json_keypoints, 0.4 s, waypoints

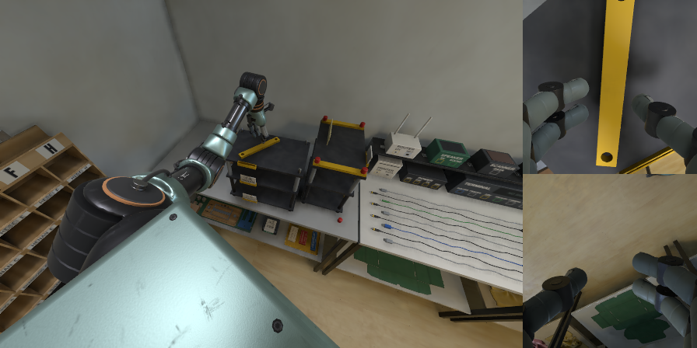R 227 -301 951, 9 -15 -98, 21 97 -13, 36, tips 0 -27 145, 12 26 147, -12 26 147. L 590 463 1176, 12 0 -99, -25 -97 -3, 34, tips 0 26 145, 12 -25 147, -12 -25 147. Base. Head 40 50. Camera 111 51 1681, 49 41 -77, 64 -77 0
{"right": {"points": [215.7, -283.2, 1069.5, 221.1, -328.0, 954.9, 232.8, -273.8, 947.9], "thumb": [0.0, -27.1, 145.4], "index": [11.5, 25.8, 146.5], "middle": [-11.5, 25.8, 146.5]}, "left": {"points": [575.6, 463.3, 1295.1, 583.3, 437.1, 1175.2, 597.0, 489.3, 1176.8], "thumb": [0.0, 26.1, 145.5], "index": [11.5, -24.8, 146.9], "middle": [-11.5, -25.1, 146.7]}, "base": [0.0, 0.0, 0.000], "head": [0.698, 0.874]}

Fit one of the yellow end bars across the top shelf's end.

{"right": {"points": [215.8, -283.4, 1069.4, 221.1, -328.3, 954.8, 233.0, -273.7, 947.8], "thumb": [0.0, -27.4, 145.5], "index": [11.5, 26.3, 146.6], "middle": [-11.5, 26.3, 146.6]}, "left": {"points": [575.7, 461.8, 1244.6, 583.1, 434.6, 1125.0, 597.9, 486.2, 1126.2], "thumb": [0.0, 26.1, 145.6], "index": [11.5, -25.0, 147.3], "middle": [-11.5, -24.6, 147.0]}, "base": [0.1, 0.0, 0.000]}
